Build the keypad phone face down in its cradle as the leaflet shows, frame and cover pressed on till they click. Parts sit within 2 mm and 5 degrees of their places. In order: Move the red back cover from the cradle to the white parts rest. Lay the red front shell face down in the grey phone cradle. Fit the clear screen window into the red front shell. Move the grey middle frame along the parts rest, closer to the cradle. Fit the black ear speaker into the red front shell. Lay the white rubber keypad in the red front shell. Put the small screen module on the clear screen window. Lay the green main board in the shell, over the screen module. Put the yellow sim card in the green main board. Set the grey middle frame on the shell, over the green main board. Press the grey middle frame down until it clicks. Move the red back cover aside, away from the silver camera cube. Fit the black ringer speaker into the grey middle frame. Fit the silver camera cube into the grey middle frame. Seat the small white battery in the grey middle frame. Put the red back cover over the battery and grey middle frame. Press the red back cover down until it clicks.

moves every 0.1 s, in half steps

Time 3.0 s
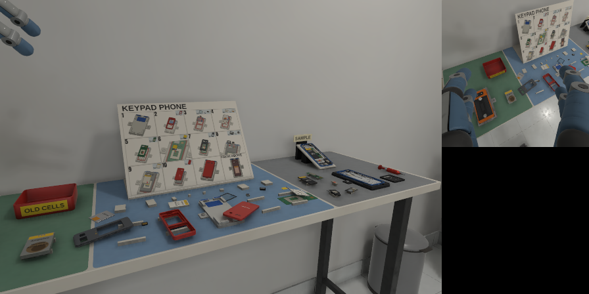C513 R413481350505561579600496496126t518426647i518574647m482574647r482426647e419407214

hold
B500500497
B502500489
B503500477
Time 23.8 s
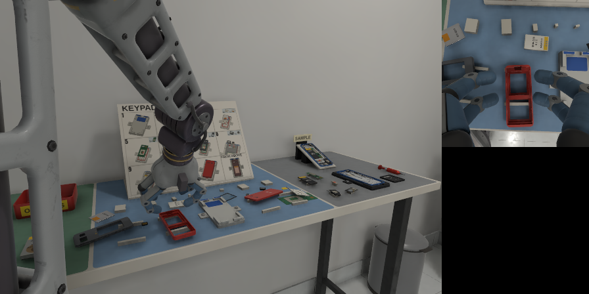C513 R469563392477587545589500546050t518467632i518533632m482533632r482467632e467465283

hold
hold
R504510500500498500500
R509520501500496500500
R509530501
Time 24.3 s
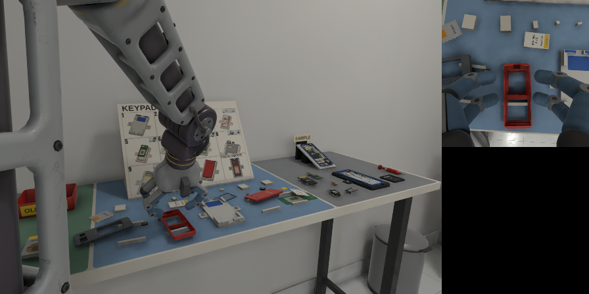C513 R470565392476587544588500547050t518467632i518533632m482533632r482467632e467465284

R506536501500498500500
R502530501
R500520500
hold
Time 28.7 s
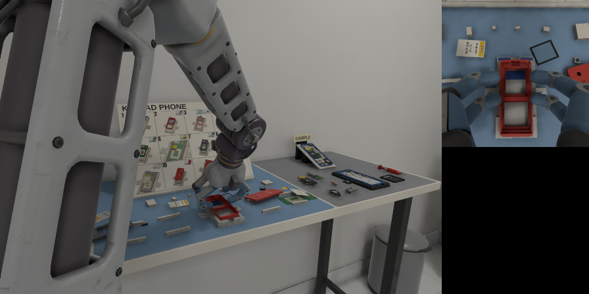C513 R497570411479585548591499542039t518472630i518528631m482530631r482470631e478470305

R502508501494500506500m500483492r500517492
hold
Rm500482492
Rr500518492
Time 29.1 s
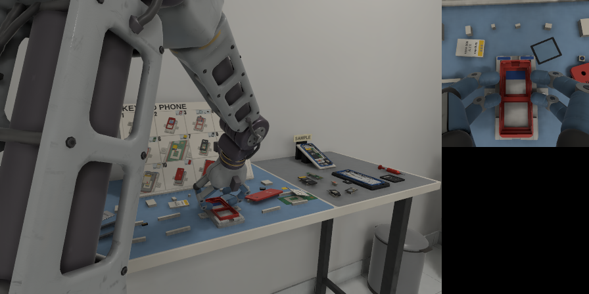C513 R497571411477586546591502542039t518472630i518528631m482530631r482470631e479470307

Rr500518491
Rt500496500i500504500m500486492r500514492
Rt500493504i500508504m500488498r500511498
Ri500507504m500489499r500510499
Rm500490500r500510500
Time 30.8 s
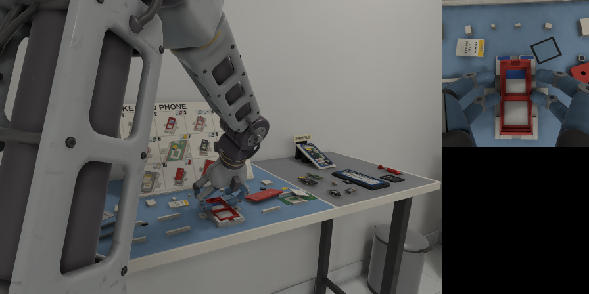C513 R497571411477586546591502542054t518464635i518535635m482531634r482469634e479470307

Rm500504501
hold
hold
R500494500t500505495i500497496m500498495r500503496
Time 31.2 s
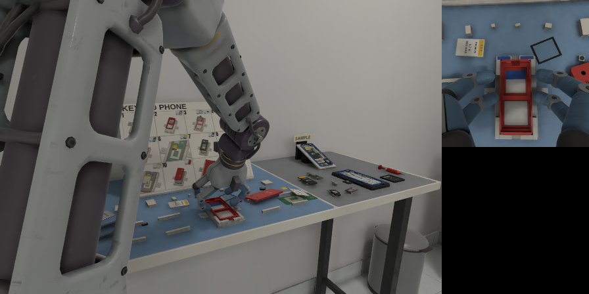C513 R497571411477586546591502542054t518465635i518535635m482535635r482465635e479470307

R499486502t500506495i500495496m500496495r500505496
R501476506i500495497m500496497
R503470514498504499500i500496499m500496499r500504499
R509472534491526499500i500496500m500496500r500504500
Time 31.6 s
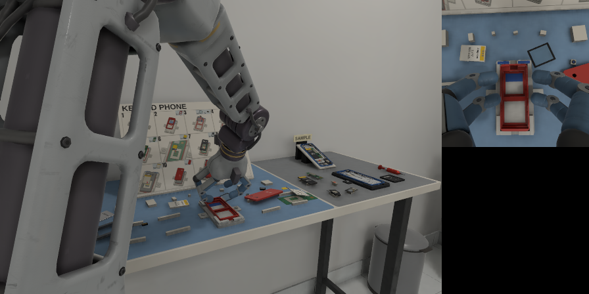C513 R497565413479587545592502539043t518470630i518529631m482529631r482471631e478470306

R515478556483548497500r500503500
R519486564482564498500t500503501
R520494562484572499500
R521500558487576502500t500502500
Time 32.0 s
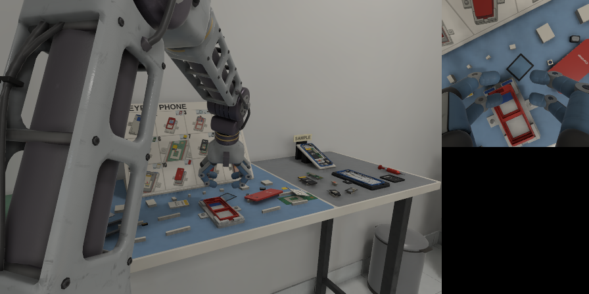C513 R502563425499592539600504493038t518473631i518527631m482527631r482473631e477473314

R520506555489580503500
R520508550490582501500
R519512542492574497500
R513512532494560494500
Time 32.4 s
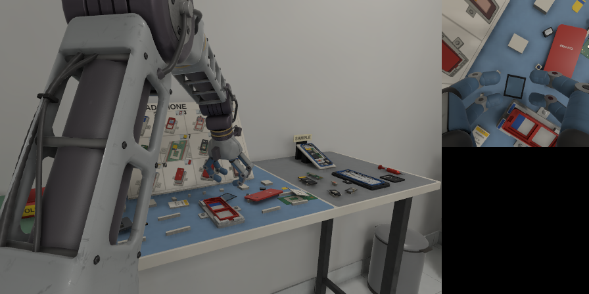C513 R506565434516595529585502447038t518473631i518527631m482527631r482473631e477479328

R509512520496542495500
R504514509498524496500
hold
R500504500
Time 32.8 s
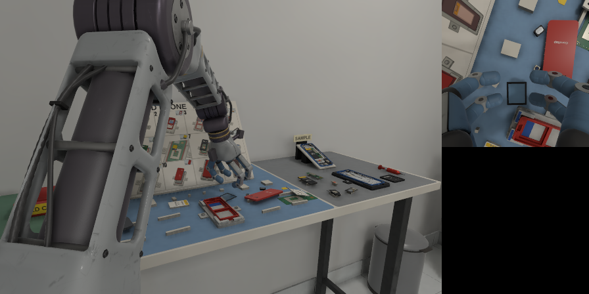C513 R508567436524594523572499431038t518473631i518527631m482527631r482473631e476482333

hold
hold
R503510499502502501500t500498500i500502500m500502500r500498500
R504520498504502500500
R504530498t500498500
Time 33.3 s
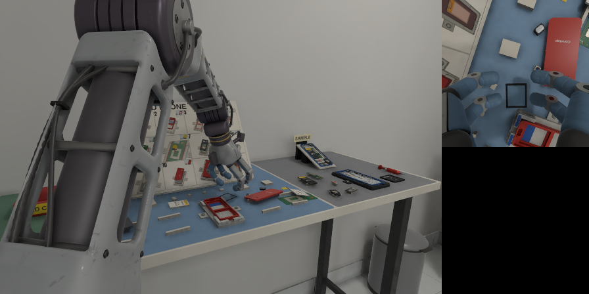C513 R508570436524594524572500430041t518471631i518528631m482529631r482472631e476482333

R501534498
R500530500
R500518500
hold
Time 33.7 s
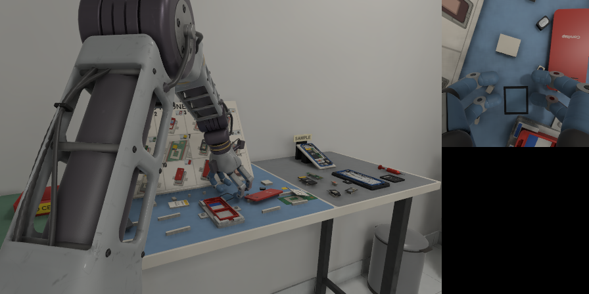C513 R508575436524594524572500430042t518471631i518529631m482529631r482471631e477483334

hold
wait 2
R500502500
R500504500
R500506500
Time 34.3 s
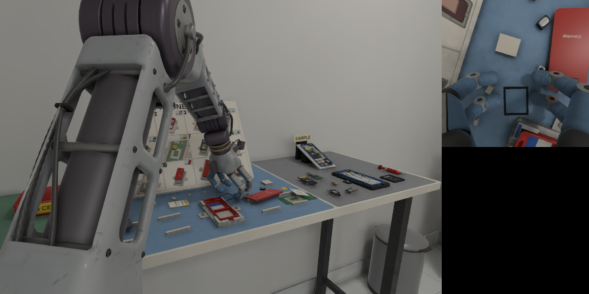C513 R509576436524594524572500430042t518471631i518529631m482529631r482471631e477483334

R500506500
R500506500
R500500500
Rr500499500
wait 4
Rt500503500i500497499m500497500r500503500
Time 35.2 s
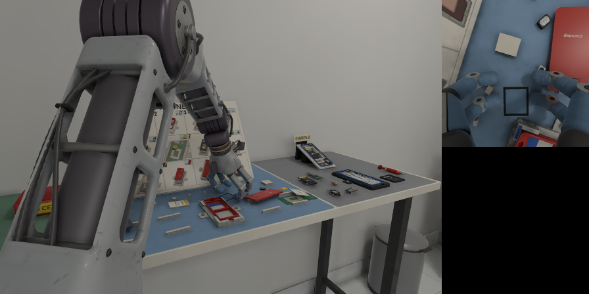C513 R508576436524594524572500430042t518471631i518529631m482529631r482470630e477483335

Rt500506500i500494499m500495500r500505500
Rm500495500
Ri500496500m500495500r500505500
Rt500502500
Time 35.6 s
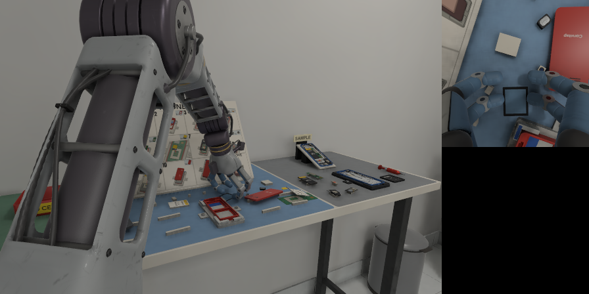C513 R508576436524594524572500430030t518477631i518523630m482524631r482475631e477483335

Rt500497500m500499500r500501500
Rt500499499i500497499m500496498r500504498
Rt500501498i500494497m500493497r500507497
Rt500504498i500492497m500491496r500509496
R500502500
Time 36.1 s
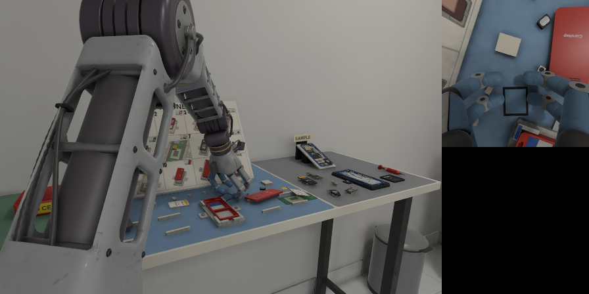C513 R508576436524594524572500430023t518478629i518516628m482524631r482475631e477483335

Ri500497499
Rt500499502i500507503m500498500r500502500
Rt500499502r500503500
Rm500497500
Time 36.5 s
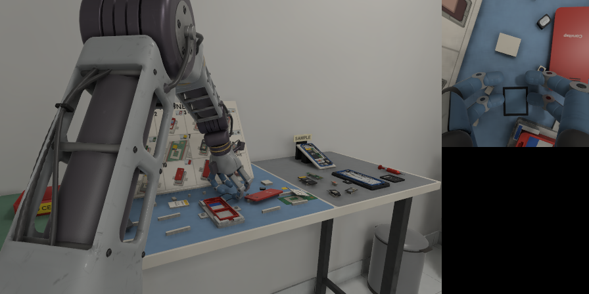C513 R508576436524594524572500430027t518478630i518521630m482524631r482475631e477483335

Rr500504500
R500494500
R500482500m500496499r500505499
R500472500
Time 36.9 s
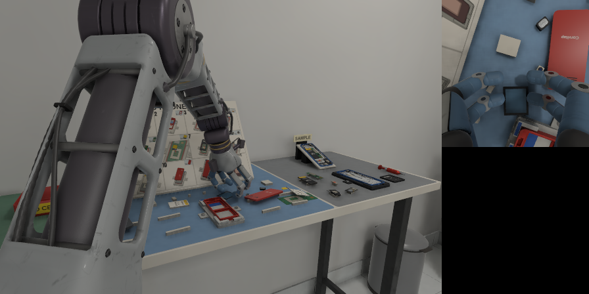C513 R508574436524594524572500430029t518478630i518522631m482524632r482476632e477483334

R500472500m500495498r500505498
R499470494500496500500
R492458486502486501500m500494498r500506498
R486452477503468502500
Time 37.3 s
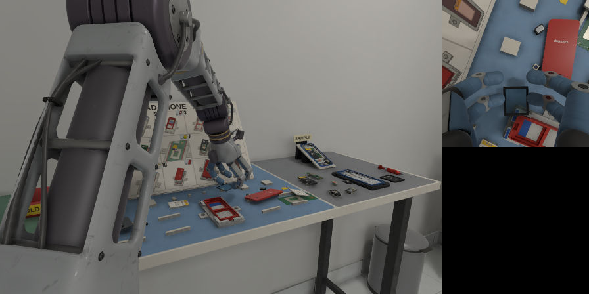C513 R507566434522594527576501435029t518478630i518522631m482524632r482476632e476480330

R477462469506442501500m500493497r500506497
R472478466509424501500r500507497
R471488463511418497500
R474496465513420494500m500492497
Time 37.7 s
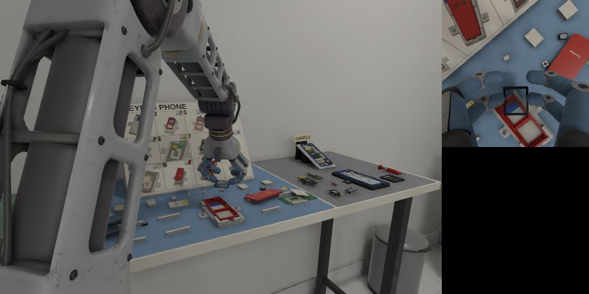C513 R501562428504592540599503483029t518478630i518522631m482524632r482476632e476474318

R474500465517426492500r500508496
R476504464519430493500m500491496
R478510463519438493500
R481518467517450492500r500509496
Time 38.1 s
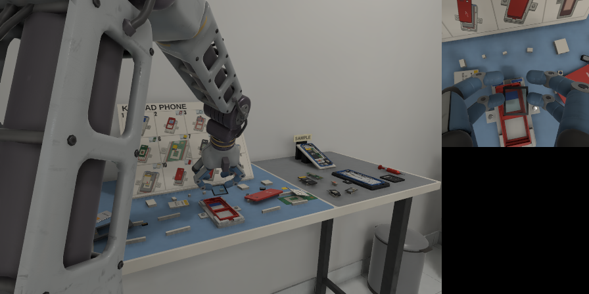C513 R496563421488586550595496530029t518478630i518522631m482524631r482476631e476470308

R485522474513466494500m500490496
R492520486m500490495
R497516493r500510495
Rm500489495
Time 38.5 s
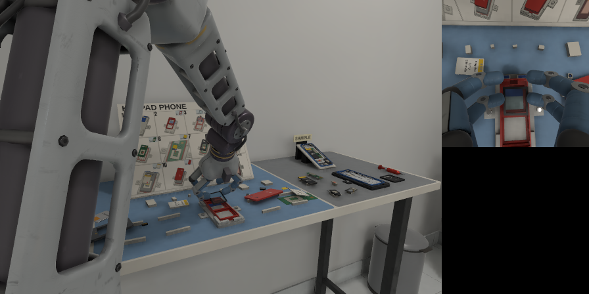C513 R494566418484584553592493540029t518478630i518522631m482524631r482476631e476470306

hold
Rr500511495
Rm500488495
R499504502503498499500m500488494
R499510502507498497500r500512494
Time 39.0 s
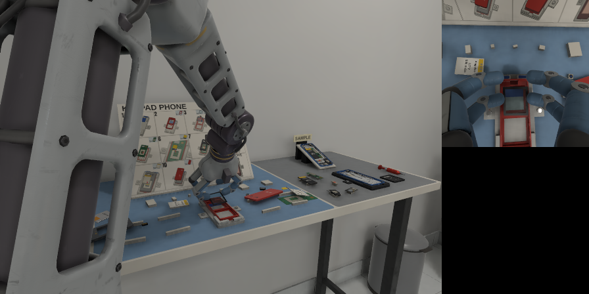C513 R494567418484583554591492540029t518478630i518522631m482524631r482476631e476470306

R499514502508500498500m500487494
R498512499r500513494
R499508497
R499502497m500486494
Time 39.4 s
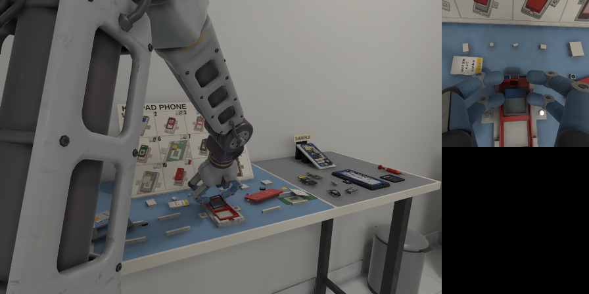C513 R493569418484581556591490540029t518478630i518522631m482524631r482476631e476470306

R498500496m500486493r500514493
hold
Rm500485493
Rr500515493
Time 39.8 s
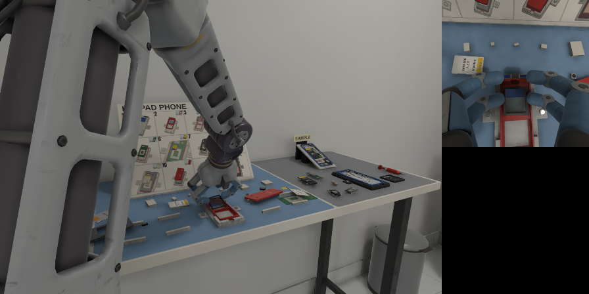C513 R493569418484581556591490540029t518478630i518522631m482524631r482476631e476470306

hold
Rt500496500i500504500m500489493r500511493
Rt500493500i500507500m500492494r500508494
Rm500493494r500507494
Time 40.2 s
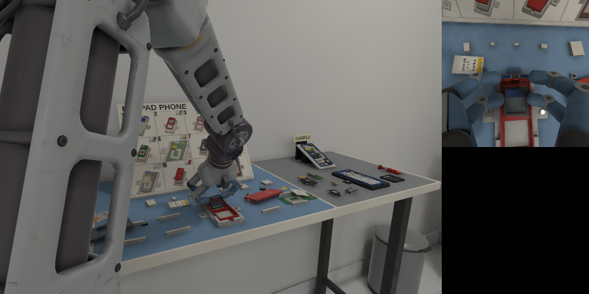C513 R493569418484581556591490540038t518473630i518527631m482524630r482475630e476470306

Rm500494495r500506495
Rm500495496r500505496
Rm500496497r500504497
Rm500496498r500504498
Rm500497499r500503499
Rm500498500r500502500
Rm500499500
Rm500500501r500501501
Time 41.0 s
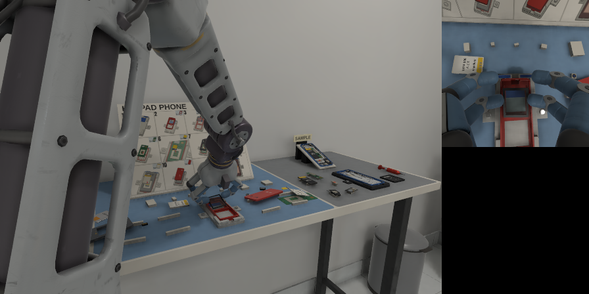C513 R493569418484581556591490540043t518471630i518529631m482525628r482475628e476470306

Rr500500501
Rm500501501r500499501
Rm500503502r500497501
Rm500504501r500496501
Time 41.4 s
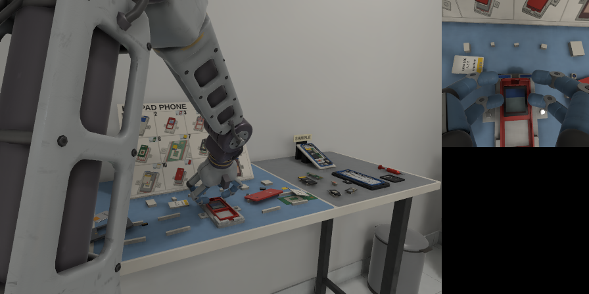C513 R493569418484581556591490540043t518471630i518529631m482525629r482475629e476470306

Rm500503501
Rr500498501
R500496500
R500490500
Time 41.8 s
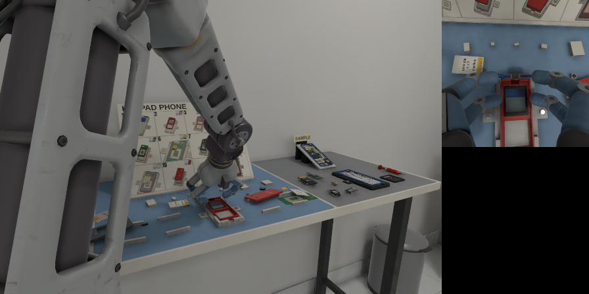C513 R493569418484581556591490540043t518471630i518529631m482529630r482471630e476470306

R500482500
R500474500
R500476500
hold
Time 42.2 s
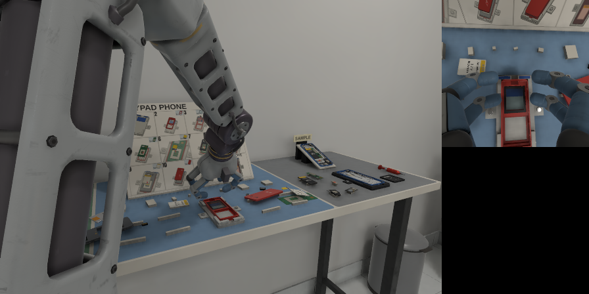C513 R493564417484581556591490540043t518471630i518529631m482529630r482471631e475469304

hold
R500500500
hold
Rt500497502i500503502m500504502r500497502
Rt500481509i500520510m500520510r500480510
Rt500457508i500547510m500547510r500453510
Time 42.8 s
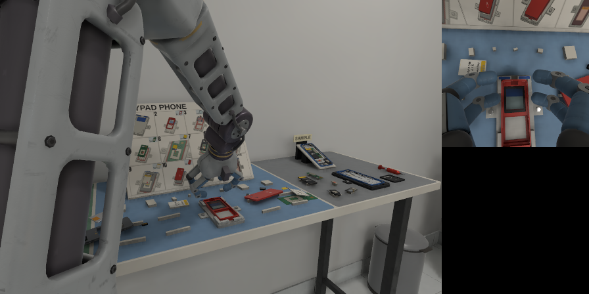C513 R493564418484581556591490540047t518468632i518531632m482531632r482469632e475469304

Rt500441497i500563498m500563498r500437498
Rt500451489i500552488m500553488r500447488
Rt500471487i500529486
Rr500489492
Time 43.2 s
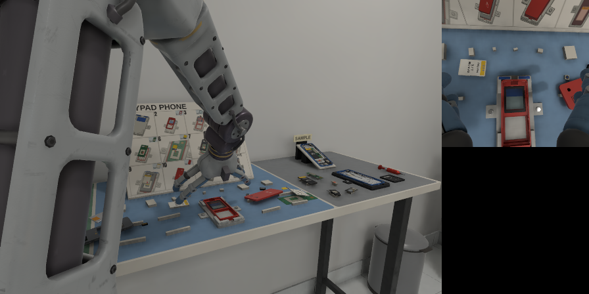C513 R493564418484581556591490540126t518403630i518599631m482600631r482400631e475469304

hold
Rt500498499
R490502494494500499500
R468506483487500499500
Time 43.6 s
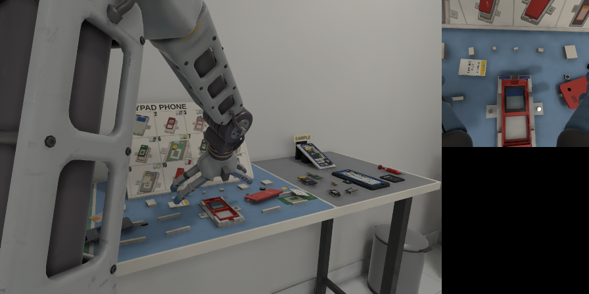C513 R493564417485582555591491540126t518400627i518601629m482602629r482398628e475469304

R450508474479498499500
R445512471478498498500
R445512471476498497500
R445512471477500500500
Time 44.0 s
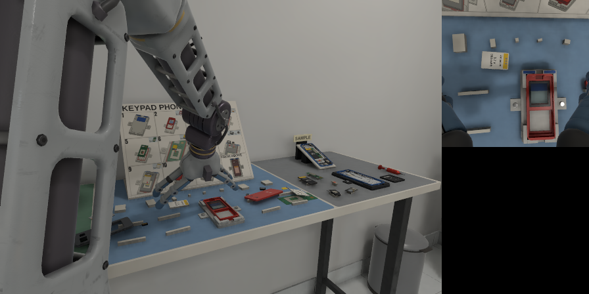C513 R482567411486590541591495542126t518399627i518601629m482602629r482398628e471468303

R447510472477500500500
R447510472477498500500
R457512478482498498500
R479516489491500499500
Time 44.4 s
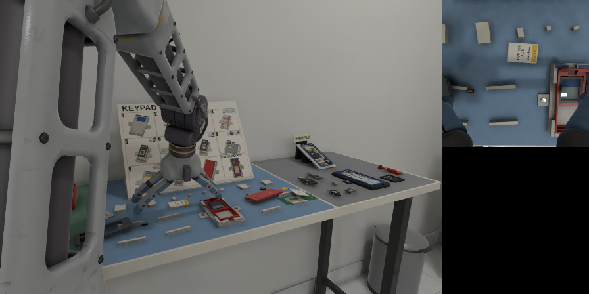C513 R471569405486595527591501542126t518399627i518601629m482602629r482398628e469468303

R495518497
R500518500
R500516500
R500512500
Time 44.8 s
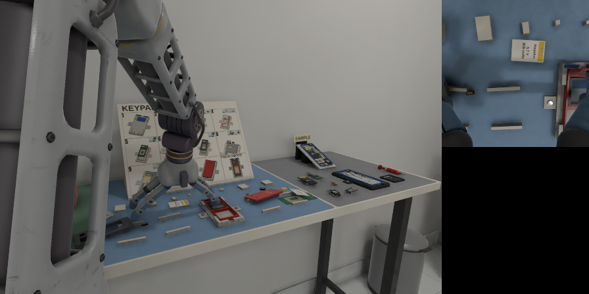C513 R471573404486596526591501542126t518399627i518601629m482602629r482398628e469469305

R502508501
R502508501
R500506500
hold
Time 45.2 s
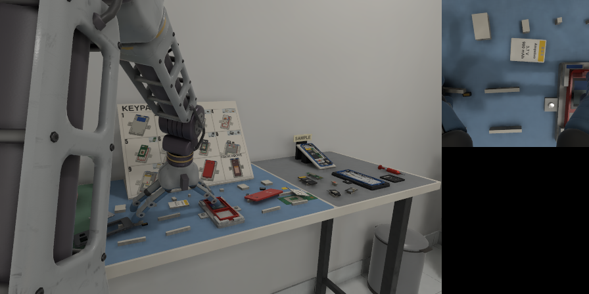C513 R471574404487596526591501542126t518399627i518601629m482604628r482398628e469469306

hold
Rm500498501
hold
R501502503
R501502506
R500504507m500499500
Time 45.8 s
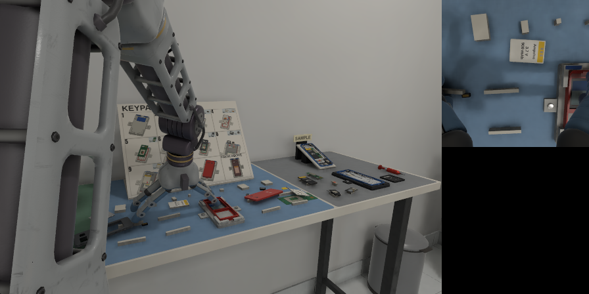C513 R471574405487596526591501542126t518399627i518601629m482601629r482398628e469469306

R500502507
R502502508m500501499
R502502508
R500502507m500503498
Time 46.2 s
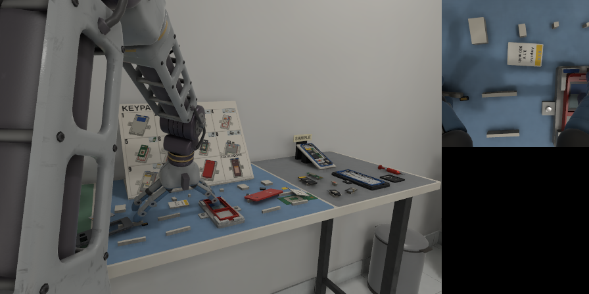C513 R471575407487596526591501542126t518399627i518601629m482601630r482398628e469470308

Rm500503498
R499486502
R500460500m500501499
R513450506m500499500
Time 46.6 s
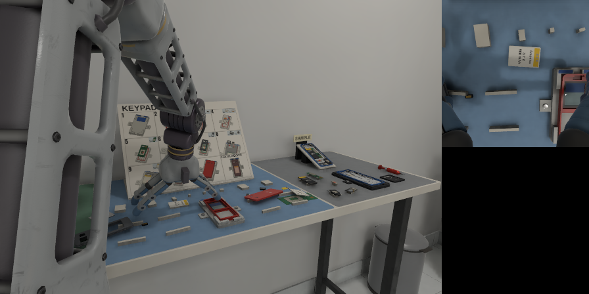C513 R471569407486596526591501542126t518399627i518601629m482603628r482398628e469469306

R535466512502500501500
R549482519504500500500
R554486519506500501500m500502499
R554486519506500501500
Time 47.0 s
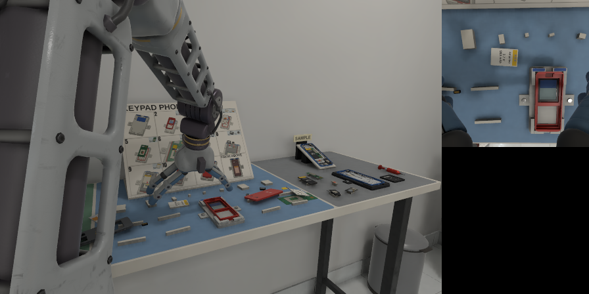C513 R481565411485595529591501542126t518399627i518601629m482602629r482398628e471470307

R554488519506500501500
R554488519506502501500
R554486519506502501500
R542490516504500500500
